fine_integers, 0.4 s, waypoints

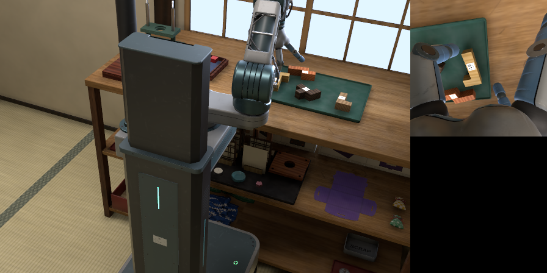R 522 -108 884, 1 0 -100, 81 59 1, 100, tips 0 -60 158, 124 0 138, 0 59 158, -124 0 138. Base. Camera -1109 -482 1737, 75 29 -59, 38 -92 3
52162,-10839,88374,14231,27964,78,9992,0,-5982,15756,12411,0,13806,0,5910,15785,-12386,0,13830,0,0,0

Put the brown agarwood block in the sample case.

51907,-24226,86860,10251,29733,76,10035,0,-5965,15740,12421,0,13834,0,5949,15786,-12401,0,13893,-1,0,-1
